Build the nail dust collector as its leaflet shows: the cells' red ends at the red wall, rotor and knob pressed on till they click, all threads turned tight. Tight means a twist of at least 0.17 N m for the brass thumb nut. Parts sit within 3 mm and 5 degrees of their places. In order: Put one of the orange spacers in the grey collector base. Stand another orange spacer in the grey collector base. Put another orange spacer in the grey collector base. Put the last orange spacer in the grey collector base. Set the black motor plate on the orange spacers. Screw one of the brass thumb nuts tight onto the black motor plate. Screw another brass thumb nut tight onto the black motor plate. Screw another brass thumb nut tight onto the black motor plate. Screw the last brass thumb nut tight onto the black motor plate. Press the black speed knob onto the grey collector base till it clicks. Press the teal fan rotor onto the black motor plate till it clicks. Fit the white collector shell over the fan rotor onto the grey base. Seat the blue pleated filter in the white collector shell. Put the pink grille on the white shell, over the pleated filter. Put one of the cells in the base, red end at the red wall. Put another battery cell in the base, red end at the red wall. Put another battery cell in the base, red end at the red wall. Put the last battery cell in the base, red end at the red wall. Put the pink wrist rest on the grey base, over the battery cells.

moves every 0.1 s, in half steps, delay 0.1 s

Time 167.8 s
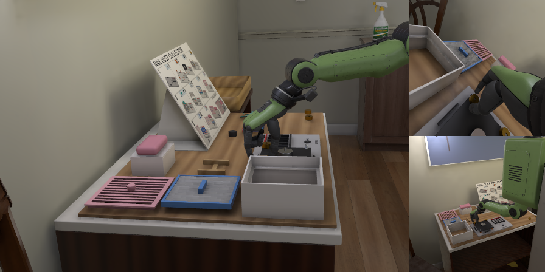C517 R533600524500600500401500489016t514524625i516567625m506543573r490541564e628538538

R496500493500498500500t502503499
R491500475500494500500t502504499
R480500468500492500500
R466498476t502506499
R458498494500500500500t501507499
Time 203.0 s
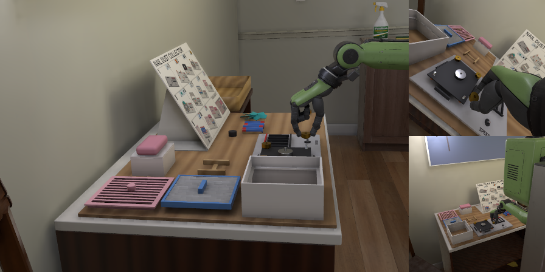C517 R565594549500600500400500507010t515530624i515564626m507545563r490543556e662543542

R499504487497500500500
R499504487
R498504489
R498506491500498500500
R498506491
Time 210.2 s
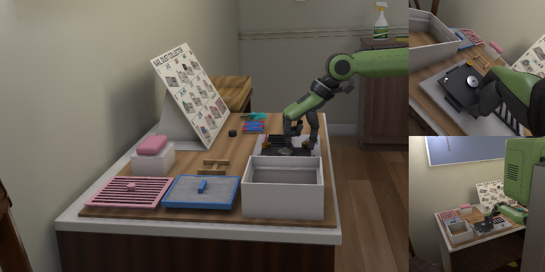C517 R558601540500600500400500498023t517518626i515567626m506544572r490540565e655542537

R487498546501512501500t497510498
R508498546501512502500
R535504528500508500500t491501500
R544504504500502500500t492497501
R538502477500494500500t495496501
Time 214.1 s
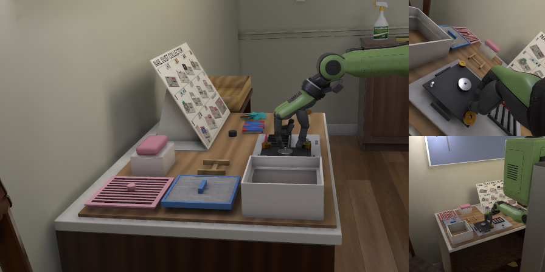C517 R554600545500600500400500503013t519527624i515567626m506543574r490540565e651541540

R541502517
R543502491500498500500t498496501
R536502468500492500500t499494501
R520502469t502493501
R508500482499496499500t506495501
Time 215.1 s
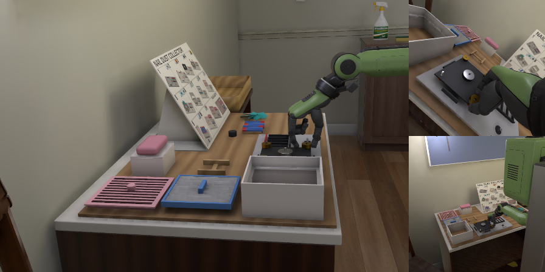C517 R563601544500600500400500503017t516523625i515567626m506543574r490540565e660542540

Rt499504499
R499500499t499504499
R492498485500496500500
R482498471500490500500t500505499
R468498472500490500500t501506499
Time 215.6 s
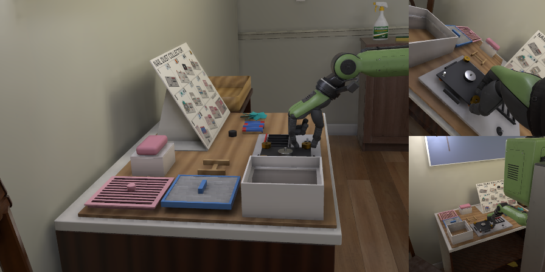C517 R563601543500600500400500501017t513523625i515567626m506543574r490540565e659542539

R457500487
R458500513500502500500t500508499
R471500534500508500500t499506499
R493500541500512500500t499499500
R513498539500512500500t500497501
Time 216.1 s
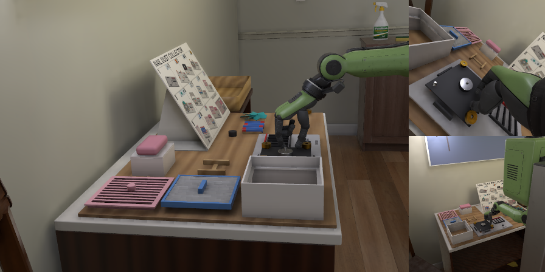C517 R554601544500600500400500502010t515530624i515567626m506543574r490540565e651541540

R531498526500510500500t500496501
R539500508
R538504488500498500500
R529502469500492500500t501495501
R519502470500492500500t503494501
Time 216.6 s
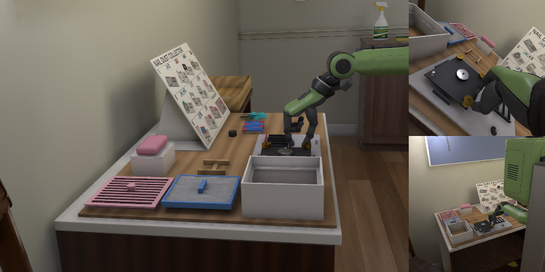C517 R562600547500600500400500505011t511529624i515567626m506543574r490540565e658542542

Rt507497501
hold
Rt501502500
hold
Rt499503499
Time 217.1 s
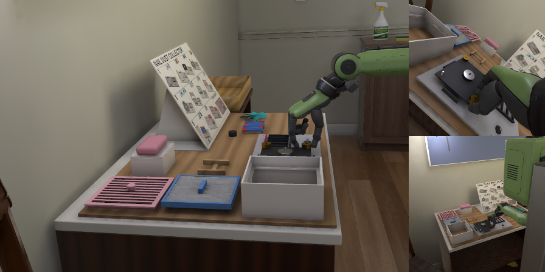C517 R563601544500600500400500503017t516524625i515567626m506543574r490540565e660542539

Rt499504499
hold
Rt499501499i500503500
R503498500t499500499
R508498501i500503500
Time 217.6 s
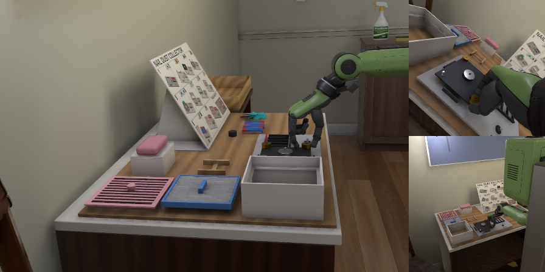C517 R563601544500600500400500503017t516524624i515568626m506544574r490540565e660542539

Rt499500500
R504500499
Rt500499501
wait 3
Rt501506500i500494500
hold
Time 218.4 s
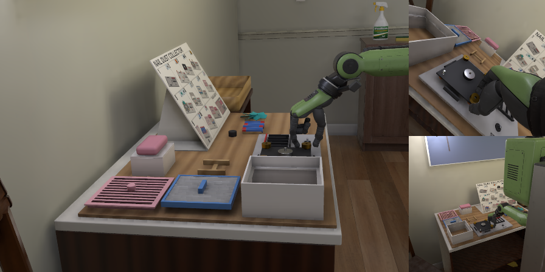C517 R565600544500600500400500503019t515523625i515570626m506544574r490540565e661543539

Rt500506500i500494500
Rt500505500i500494500
Rt500500499i500496500
Rt500506498i501493498
Rt501513496i502487495m500500497r500500497
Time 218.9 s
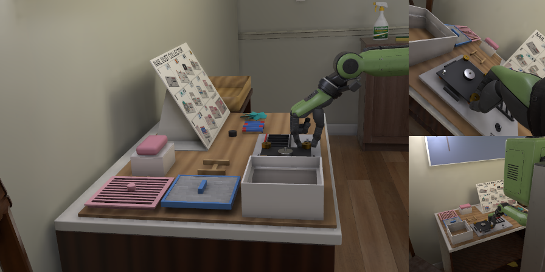C517 R565600544500600500400500503010t515528625i515564626m506544574r490540565e661543539

Rt502519494i503482493
Ri503483494m500500497r500500497
Rt501518495m500500497r500500497
Rt501517495m500500497
Rm500500497r500501497
hold
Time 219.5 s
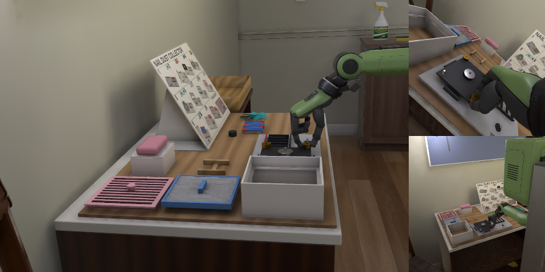C517 R565600544500600500400500503008t515530624i516563625m506544569r490540561e661543539

Rm500500497r500501497
hold
Rm500500497r500501498
hold
hold
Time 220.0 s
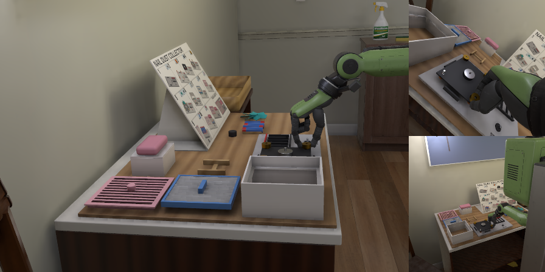C517 R565600544500600500400500503008t515530624i516563625m507544565r490542557e661543539

Rm500501498r500501499
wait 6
R501498499
hold
hold
Rt501512496i501488496m500500501r500500501
Rt500498500i500502500m500500502r500499502
Rt499495500i501505500m500500503
Rt495497500i506503500r500499502
Rt489501500i511499500m500500502r500500502
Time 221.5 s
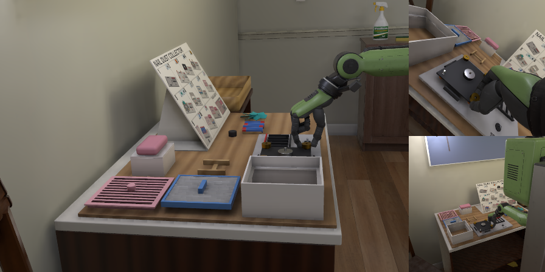C517 R565600544500600500400500503012t515528624i516566626m507545564r490543557e661543539

Rt487505500i513494500m500499502r500500502
Rt490507500i509492500
Rt499509500i502491499m500500502r500500501
Rt507514499i494487497r500500501
Rt513516497i491484494
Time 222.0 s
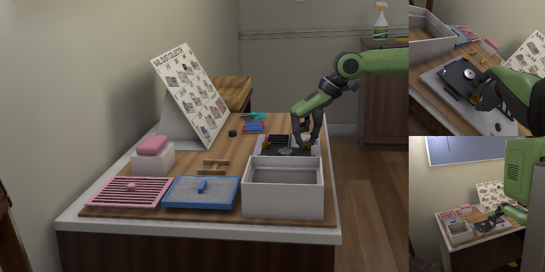C517 R565600544500600500400500503003t501534624i531559625m507544567r490542560e661543539

Rt515511498i493487495
Ri494488495r500500501
Rt515512497
Rt514513496i493487494m500500501
Rt514515495i493486493
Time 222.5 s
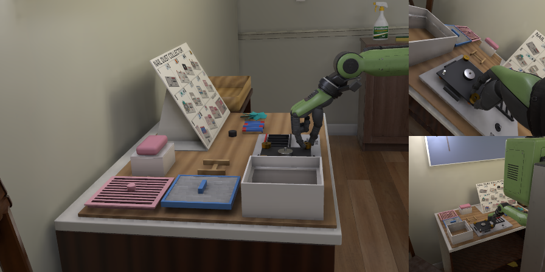C517 R565600544500600500400500503003t506534625i527558626m506544568r490542561e661543539

Rt514516494
Ri496483493
Rt511519493
Rt510520493
Rt504500500i497500500
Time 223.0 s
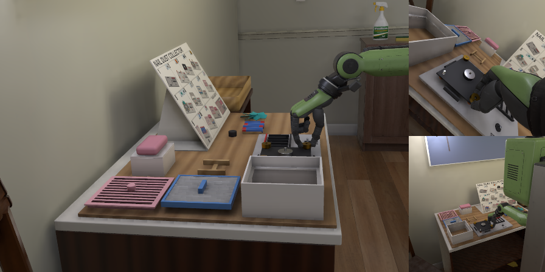C517 R565600544500600500400500503009t513530625i518563626m506544569r490542561e661543539

Rt503497500i497503500
Rt502496499i498504499
Rt497497499i502503499
Rt490500500i509500500
Rt486504500i514496500
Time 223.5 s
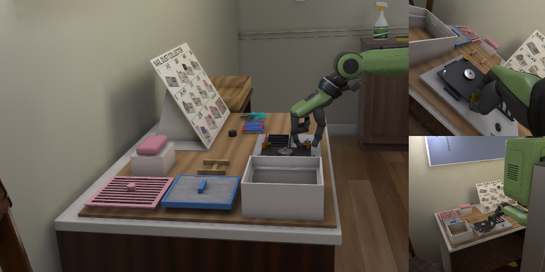C517 R565600544500600500400500503014t517527624i515566625m507545569r490542561e661543539

Rt486507500i513493500
Rt494509500i506492500
Rt504512499i497488498
Rt512516498i492484495
R500500500t513516497i491484494
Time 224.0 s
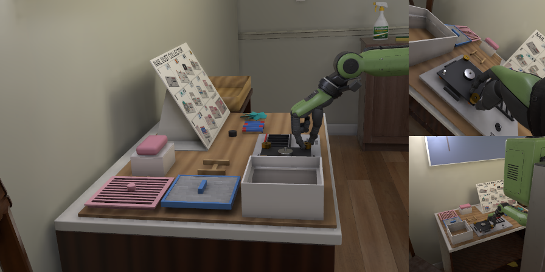C517 R565600544500600500400500503001t502535624i530558625m507545569r490542561e661543539

Rt515511498i493487495
Ri494487495
Rt515512496i494487494
Rt515514495i494486493
Rt515515494i494485493
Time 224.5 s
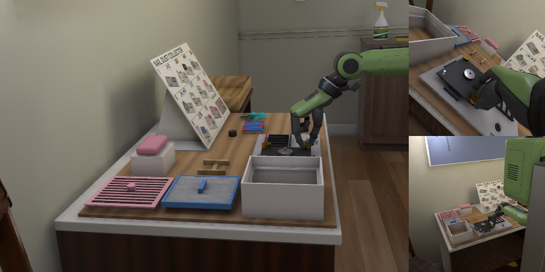C517 R565600544500600500400500503003t505534625i526559626m507545569r490542561e661543539

Rt514517494i495484493
Rt514518494
Ri497482494
hold
Rt505498500i497502500
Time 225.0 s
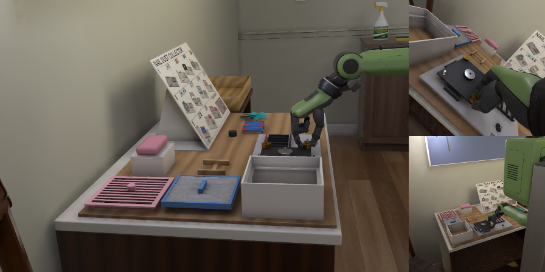C517 R565600544500600500400500503008t512531625i518563626m507545569r490542561e661543539

Rt503495499i499504499
Rt501495499i501504499
Rt494498500i507502500
Rt487502500i512498500
Rt485507500i514494500
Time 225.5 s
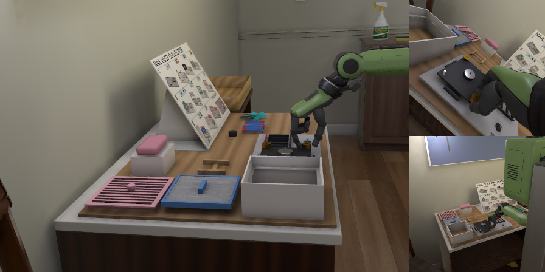C517 R565600544500600500400500503015t514526624i517567625m507545569r490542561e661543539

Rt490508500i509492500
Rt500511500i501490499
Rt510514498i494485496
Rt514516497i491483494
Rt515510498i492487495
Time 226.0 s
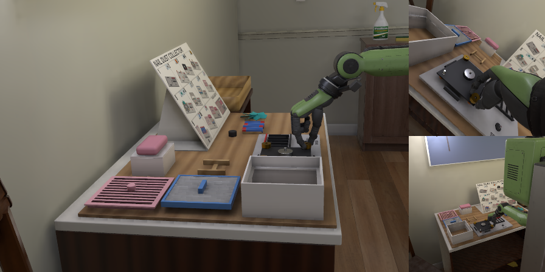C517 R565600544500600500400500503000t502536624i530557625m507545569r490542561e661543539

hold
Rt515511497i494487494
Rt515513496i494487494
Rt516514495i494486493
Rt516515495
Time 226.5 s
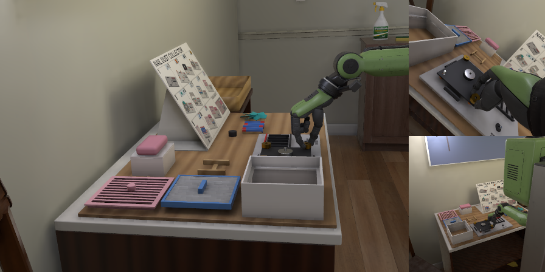C517 R565600544500600500400500503002t504534624i526558625m507545569r490542561e661543539

Rt516516494i495484493
Rt516517494i496484494
Rt515518494
Rt510499500i498502500
Rt509496500i499505500
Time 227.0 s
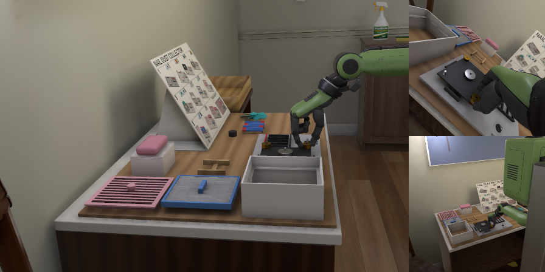C517 R564600544500600500400500502008t508531624i516562625m507545569r490542561e661542539

Rt507496500i499505500
Rt498498500i504503500
Rt490501500i510499500
Rt485505500i513495500
Rt487507500i512493500
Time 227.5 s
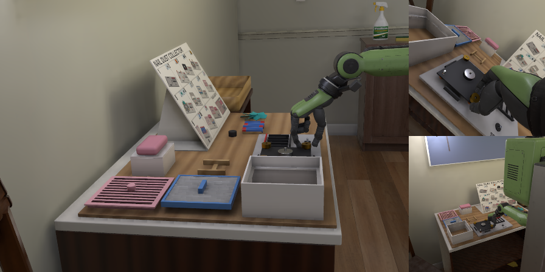C517 R565600544500600500400500503015t512526624i520567626m507545569r490542561e661543539

Rt495509500i504491499
Rt506513499i496487497
Rt513516498i491483495
Rt516511499i493487496
Rt515511498
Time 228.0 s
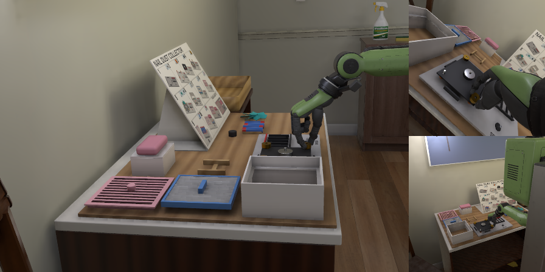C517 R565600544500600500400500503000t502536624i529557625m507545569r490542561e661543539

Rt516512497i494488494
Rt515513496i493487493
Rt514515495i493487493
Rt513516494i493486493
Rt513517494i494486494
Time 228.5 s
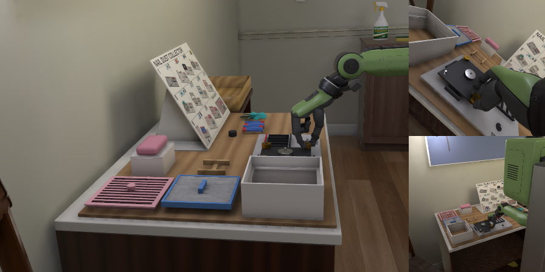C517 R565600543500600500400500503004t508533625i525558625m507545569r490542561e661543539

Rt512518493
Rt512519493
Rt507518494i499485494
Rt507510497i498492497
Rt507499500i497503500
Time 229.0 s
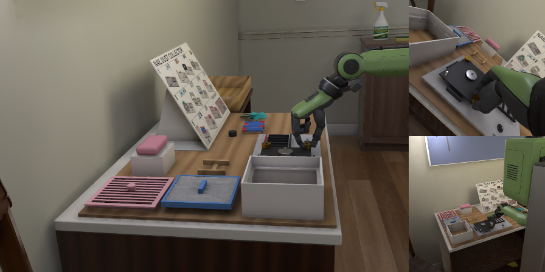C517 R565600543500600500400500502006t510531624i519560625m507545569r490542561e661542538

Rt507495500i496508500
Ri497507500
Rt500496500i499504500
Rt499498500i501501500
hold
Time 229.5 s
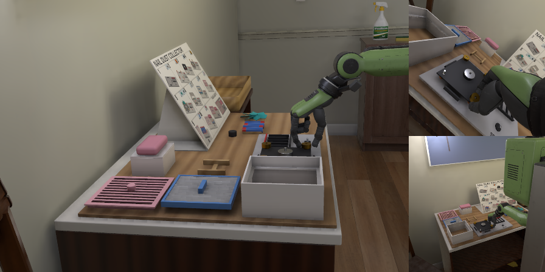C517 R565600544500600500400500503015t517526624i515567625m507545569r490542561e661543539

Rt500501500i499500500
R500500500t499500500i499500500m500500502r500499503
Rr500499504
Rm500500502r500498504
R500500500504494499500m500500502
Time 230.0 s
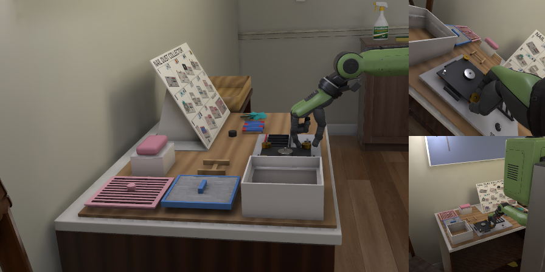C517 R565600544500600500400500503015t516526624i515568625m507544571r490541564e661543539

R500500500508488501500
R500502500511484501500m500500502
R501502499513482499500
R500500497514480501500
R500500497513480502500m499499501
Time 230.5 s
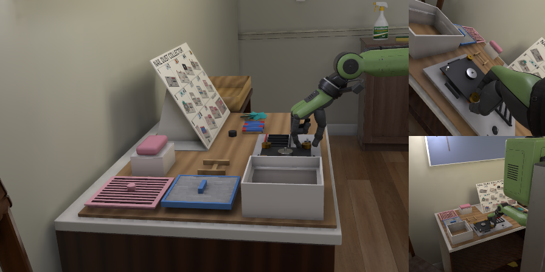C517 R565600544500600507400500492016t515526624i515568625m507544573r490540566e661542539

R500500497513482502500
R500500497513482502500
R500500497510486502500
hold
hold
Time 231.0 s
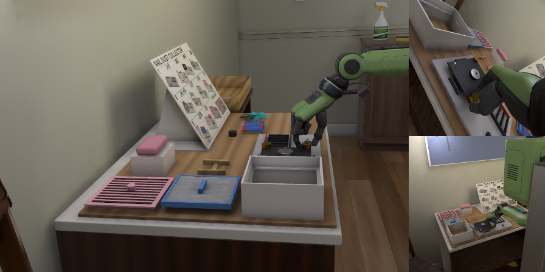C517 R565600544496598518403500476015t515526624i515568625m506543574r490540566e662542537

Rt500501500i500499500
Rt500504500i500496500
Ri500496500
Rt499504500i500495500
Rt500504500i499500500
Rt501510498i502489497r500500499
Rt503525491i505474490m500500497r500500497
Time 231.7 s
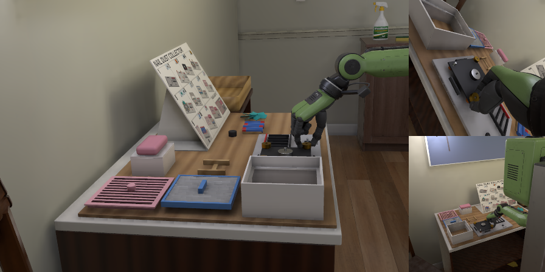C517 R565600544495598519403500476010t515529624i515565626m506543574r490540566e662542537

Rt505538481i508462479
Rt504539480i505461478m501500497r500500497
Ri504461478m501500497r500500497
Rm500500497
R500500500t505538480m500500497r500501497
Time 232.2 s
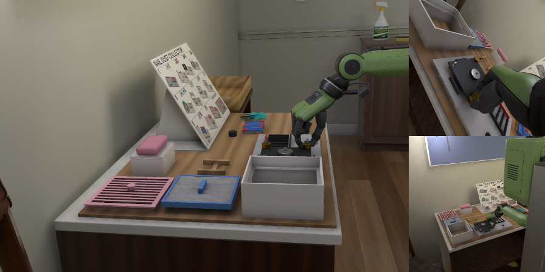C517 R565600544495598519403500476006t516532624i516563625m507543570r490540562e662542537

Rm500500497
Rm500500497r500501497
R500500500497506500500
R499498501490512498500m500501497r500501498
R500498503487518498500
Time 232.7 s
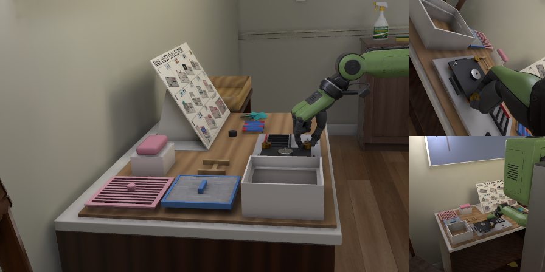C517 R565600544496598518403500477006t515532624i516563625m507543565r490541558e662542537

R498498504487518498500
R498498504487518498500m500501499r500501499
R498498504487520498500
R500498506487520501500
R500498506487520501500t509538480
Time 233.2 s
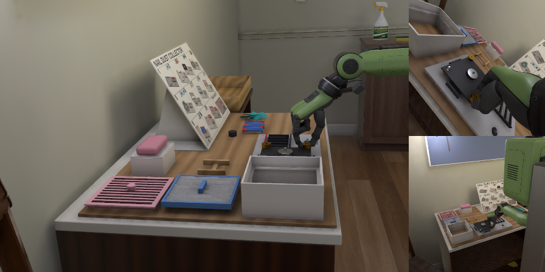C517 R565600544500600506400500493007t513532624i516563625m507545563r490543556e661542539

R500498506487520501500
R500500506487518501500
R500500506487518501500t512539480
R501498507487520501500
R501500507489520502500
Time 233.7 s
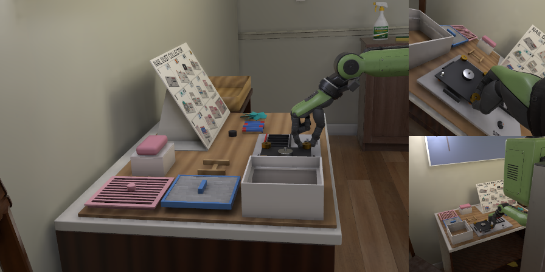C517 R565600544499600495401500510007t510532623i517562625m507545563r490543556e661543540

R501500507489520502500
R501500507487520503500t516539479
R502500509487520503500
R504500507491514502500
hold
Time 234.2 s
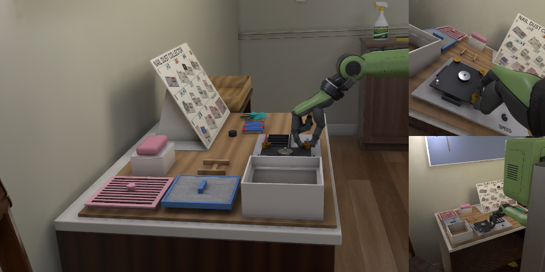C517 R565600544495599483404500528006t508533623i517562625m507545563r490543556e663543541

Rt518538479i506462479
R501500507500502500500
hold
Rt519539479
R500500500500500500500
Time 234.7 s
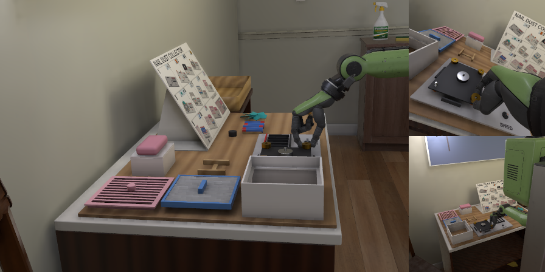C517 R565600544494598482405500530006t509533623i517562625m507545563r490543556e663543541

hold
Rt520539478i507463479
hold
hold
Rt511522492i503480492
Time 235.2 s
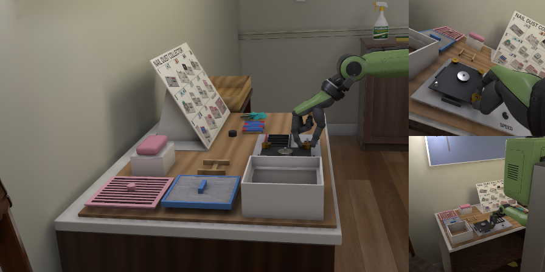C517 R565600544494598482404500529007t510532623i516562625m507545563r490543556e663543540

Rt499500500i501500500
Rt499499500i501501500
Rt500498500i500502500
Rt501497500i500503500
Rt503493500i500505500m500499503r500499502
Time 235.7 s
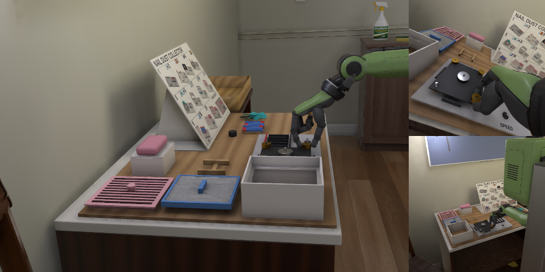C517 R565600544494598482405500530011t509530623i517565625m507545563r490543556e663543540

Rt504494501i499505500m500499506r500498506
Rt504497501i499502500r501497507
R500500503503496500500i499500500m500500506r500499506
R501498504509490498500t502501500i499499500m500500506r500500504
R500498503511484498500r500500503
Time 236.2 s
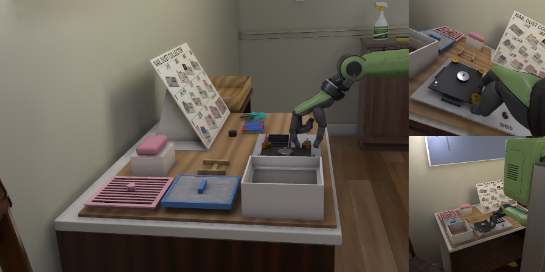C517 R565601544495598483404500529018t513524624i516570625m507544569r490540563e663543541

R499498501513482497500
R500500500513482497500
R499500499513482497500
R500500497513482499500
R500500497513482499500
